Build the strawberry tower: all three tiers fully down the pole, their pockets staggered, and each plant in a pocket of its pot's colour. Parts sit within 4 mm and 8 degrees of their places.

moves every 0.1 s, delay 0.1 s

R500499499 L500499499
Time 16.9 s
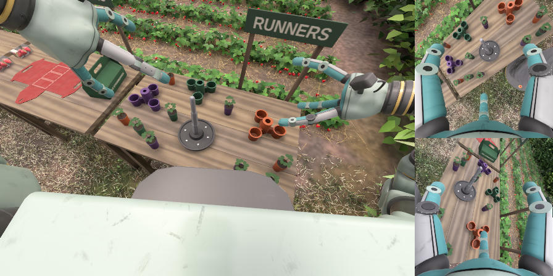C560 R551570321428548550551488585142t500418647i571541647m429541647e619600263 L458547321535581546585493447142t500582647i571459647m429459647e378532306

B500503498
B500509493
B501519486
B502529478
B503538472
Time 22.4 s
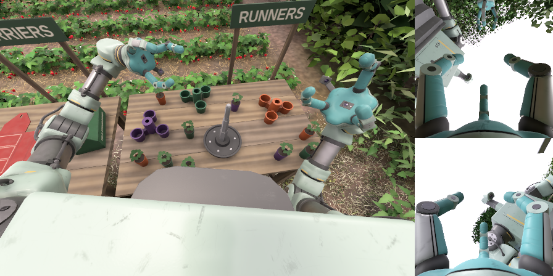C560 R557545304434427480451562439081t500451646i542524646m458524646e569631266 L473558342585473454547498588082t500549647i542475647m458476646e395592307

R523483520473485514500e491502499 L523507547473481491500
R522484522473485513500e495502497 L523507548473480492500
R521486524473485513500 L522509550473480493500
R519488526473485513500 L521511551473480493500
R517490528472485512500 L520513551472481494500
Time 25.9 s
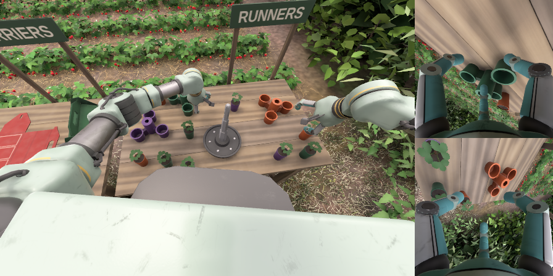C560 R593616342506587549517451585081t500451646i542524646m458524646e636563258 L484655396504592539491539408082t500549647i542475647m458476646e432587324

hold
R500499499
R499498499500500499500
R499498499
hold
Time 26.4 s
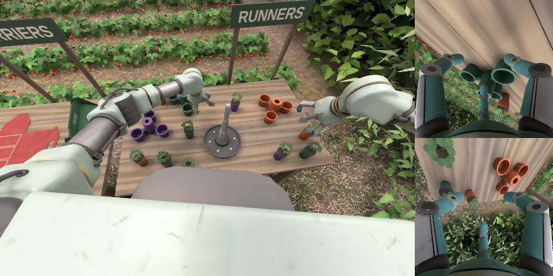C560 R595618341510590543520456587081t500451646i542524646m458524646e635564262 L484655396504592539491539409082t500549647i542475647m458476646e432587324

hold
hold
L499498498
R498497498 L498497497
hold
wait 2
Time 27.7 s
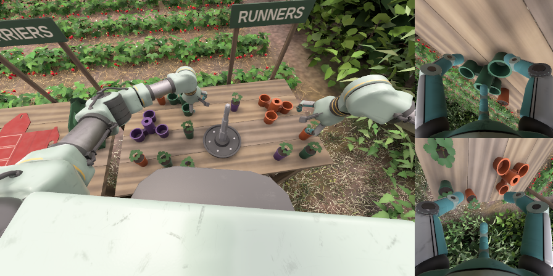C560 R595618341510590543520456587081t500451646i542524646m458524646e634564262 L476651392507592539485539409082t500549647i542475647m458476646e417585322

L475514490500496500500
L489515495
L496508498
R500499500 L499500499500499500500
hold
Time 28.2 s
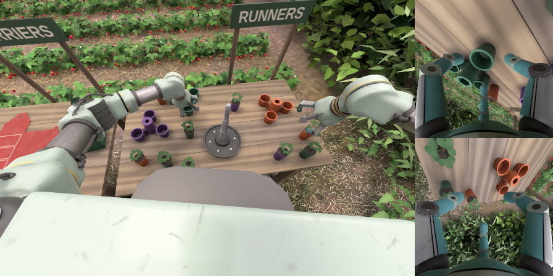C560 R595618341510590543520456587081t500451646i542524646m458524646e635564262 L468655389505592539488539409082t500549647i542475647m458476646e413587319

hold
L499510504
L500521509
L500529511
L501527510
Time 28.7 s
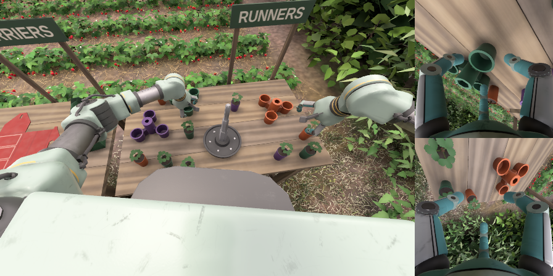C560 R595618341510590543520456587081t500451646i542524646m458524646e635564262 L468659392505592539488539409082t500549647i542475647m458476646e417590319

L500522509
L500517507
L499510503
hold
hold
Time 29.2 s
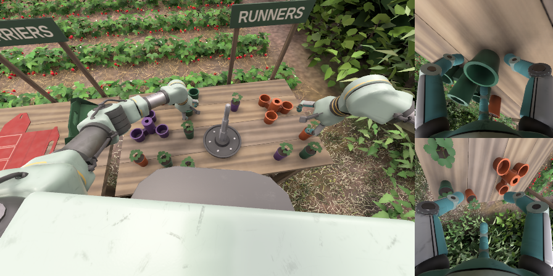C560 R595618341510590543520456587081t500451646i542524646m458524646e635564262 L468668395505592539488539409082t500549647i542475647m458476646e423593319

hold
Lt500492500i493505500m507504500
Lt500488500i490506500m510506500
Lt500488500i490506500m510506500
Lt500488500i489506500m510506500
Lt500489500i490506500m510506500
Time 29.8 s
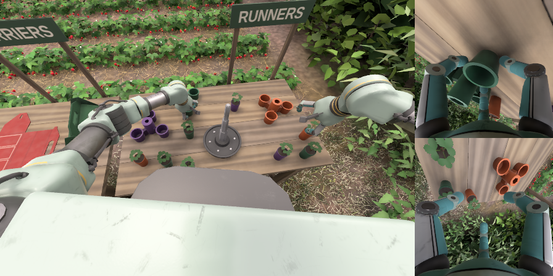C560 R595618341510590543520456587081t500451646i542524646m458524646e635564262 L468669395505592539488539409062t500539647i534480647m466480647e423593319

Lt500496499i494503498m505503499
Lt500491496i486508494m513507495
Lt500485493i479513490m521512491
Lt500484494
Li480511492
hold
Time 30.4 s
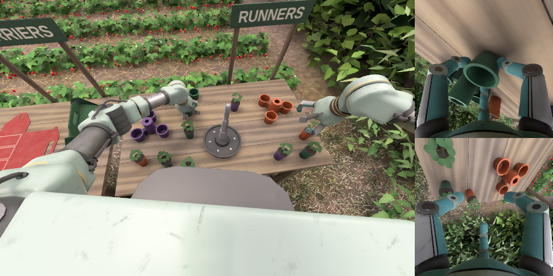C560 R595618341510590543520456588081t500451646i542524646m458524646e635564262 L468669395505592538488539409055t500535646i531483646m469483646e423593319

hold
hold
hold
L499497499
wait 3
L499487499
L499475498e492487505
L501460497501505500500
L503453492500511500500
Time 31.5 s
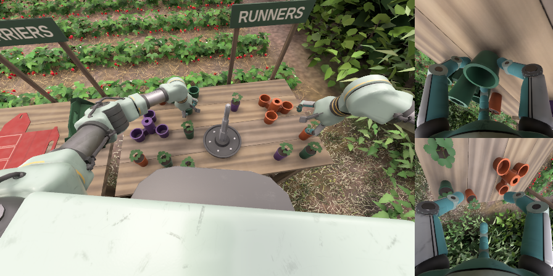C560 R595618341510590543520456588081t500451646i542524646m458524646e635564262 L468663395505592539488539409055t500535646i531483646m469483646e421591320

L508446487500516500500
L511442483500518500500
L514441478501519500500
L515441475501518500500
L517443472501517500500
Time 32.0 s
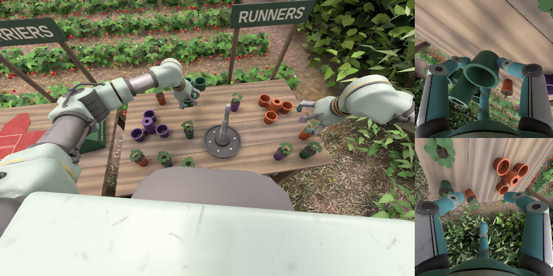C560 R595618341510590543520456588081t500451646i542524646m458524646e635564262 L474637387516592536463539416055t500535646i531483646m468483646e409578322

L519445470500515500500i479510492m520509492
L520447468500514500500
L521448466500513500500
L521450464500512500500
L522452462500510500500
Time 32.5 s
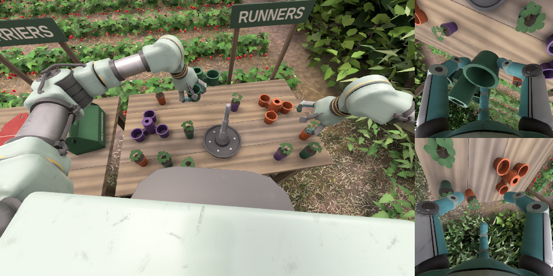C560 R595618341510590543520456588081t500451646i542524646m458524646e635564262 L482616374522592532447539425055t500534646i531482646m468482646e406568324

L523455460500509500500
L524457458500508500500
L524460455500507500500
L525462453501506500500
L526467451501504500500
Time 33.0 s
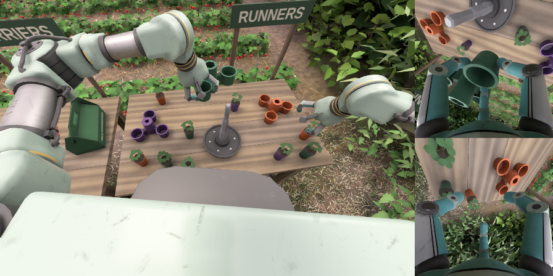C560 R595618341510590543520456588081t500451646i542524646m458524646e635564262 L494595354526592529437539433055t500534646i531482646m468482646e410551328

L527472450500503500500
L528484448500502500500
L526496450
L519510462
L511518476
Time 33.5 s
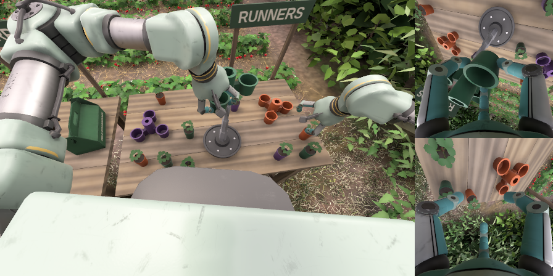C560 R595618341510590543520456587081t500451646i542524646m458524646e634564262 L506590332527592529435539435055t500534646i531482646m468482646e422539332

L504516489
Lt500486496i480511492m522509492
hold
hold
hold
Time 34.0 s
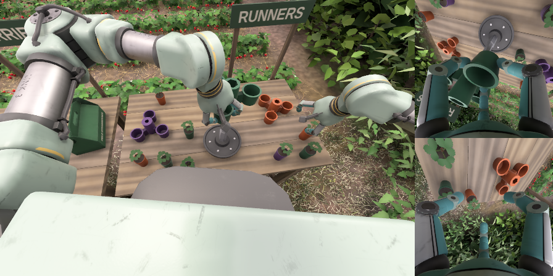C560 R595618341510590543520456588081t500451646i542524646m458524646e635564262 L508594330527592528435539435055t500534646i531482646m469482646e425542332

L499504499501499499500e500511500
Re500498502 L499511499e499519501
L499518499e500524500
L499520499501500499500
L499530499
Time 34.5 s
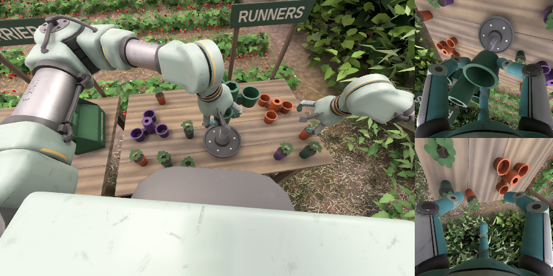C560 R595617341510590543520456587081t500451646i542524646m458524646e635563262 L508600330527592529436540434055t500534646i531482646m469482646e424548332

L499540498
L499549499
L499554499
L499555499
L499552499e496551486
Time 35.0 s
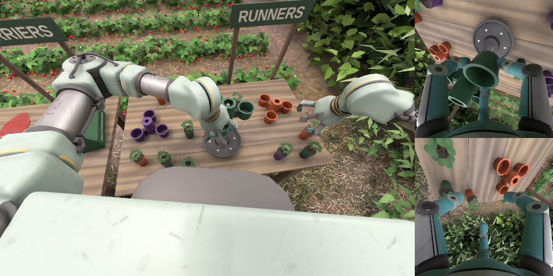C560 R595617341510590543520456588081t500451646i542524646m458524646e635563262 L508622330527592529436540435055t500534646i531482646m469482646e424567330

L498544498
L498535498
L499525499
L499519499
L499513499
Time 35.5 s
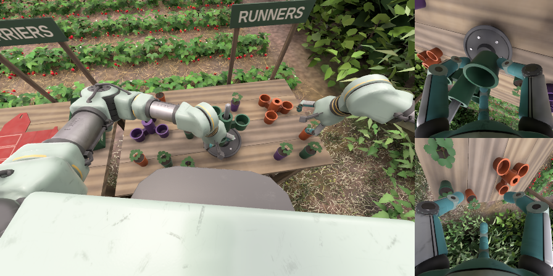C560 R595618341510590543520456587081t500451646i542524646m458524646e635563262 L508638330527592529436540435055t500534646i531482646m469482646e423581325

L499510499
Li479510492m521510492
L499501499
hold
hold
hold
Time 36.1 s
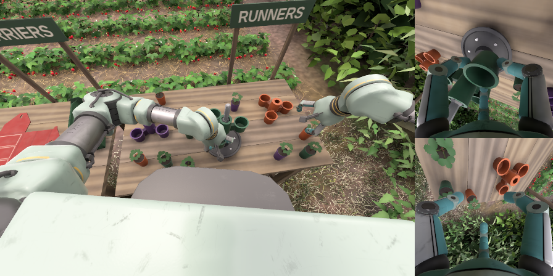C560 R595618341510590543520456587081t500451646i542524646m458524646e635563262 L508641330528592529436540435055t500534646i531482646m469482646e422584324

hold
hold
L499499499
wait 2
L500499499500500500500t500493498i489505497m511505497
Lt500501500i500500501m501500500
Lt500502500i501499500m499499500
Lt500502500i502499500m498498500
Lt500503500i503498500m497498500
Lt500508500i507496500m493496500
L499499499t500509500m494497500
